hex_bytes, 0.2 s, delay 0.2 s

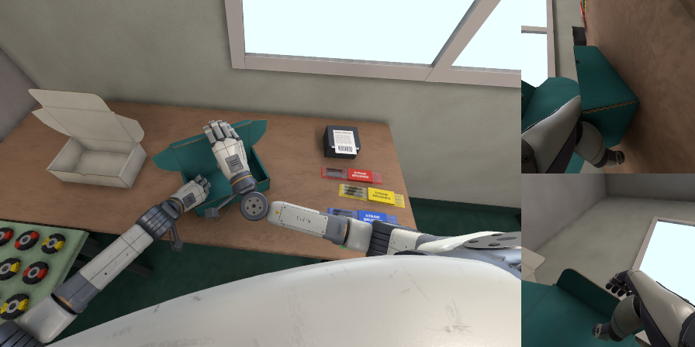R -132 473 412, -45 34 82, -16 -94 30, 68, tips 15 5 124, 21 88 125, 4 89 125, -13 88 122, -28 90 109. L -239 688 369, -36 66 67, -89 -3 -45, 64, tips 15 -4 125, 21 -83 126, 4 -83 126, -13 -84 122, -28 -86 109. Base. Head -14 57. Camera 719, 0 84 54, 100 0 0

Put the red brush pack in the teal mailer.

7FD80170E8008008004B980080080080080080080080080080080080080080080078E808782800800800573800800800800800800800800800800800800800800800800800800800800
